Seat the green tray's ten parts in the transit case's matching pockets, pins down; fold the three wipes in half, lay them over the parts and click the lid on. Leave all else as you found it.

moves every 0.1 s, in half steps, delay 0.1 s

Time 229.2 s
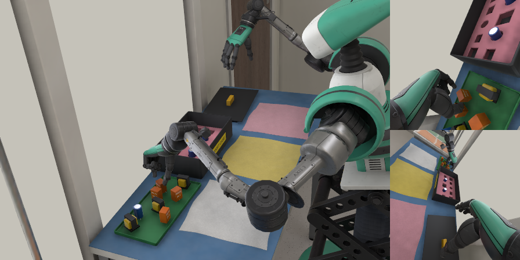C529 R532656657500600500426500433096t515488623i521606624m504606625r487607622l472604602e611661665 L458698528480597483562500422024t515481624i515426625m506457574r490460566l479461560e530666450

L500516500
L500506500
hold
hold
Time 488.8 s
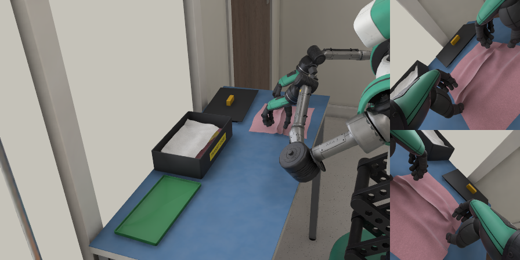C529 R578704658498600500401498515042t515518625i521575626m504575625r488576621l472578609e685668675 L563704613499600501579502439042t515482625i521425625m504425626r487424622l472423609e563684519

L504500498
hold
hold
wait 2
R500500500t500502500i500499500r500497500l500498500 Lt500498500i500501500m500501500r500502500l500502500
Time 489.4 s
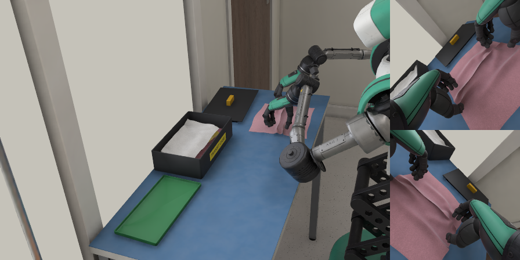C529 R579704657499600500401499515042t515518625i521575626m504575625r488576621l472578609e686667675 L564704613499600501579501439042t515482625i521425625m504425626r487424622l472423609e564685519

R498502499t500507499i500497500m500498500 L500502500t501493499i500503500m500502499
R497506500500498500500t500502500r500499500l500498500 L502506501498500499500t500497500i500502500r500502500
R497510500t500504500i500497500r500499500 L502508501t500495499i500503499m500502499
R496510499501498498500t500498500i501500500 L502510501t500502500i499500500m500501500
R496510499 L502512501i500499500
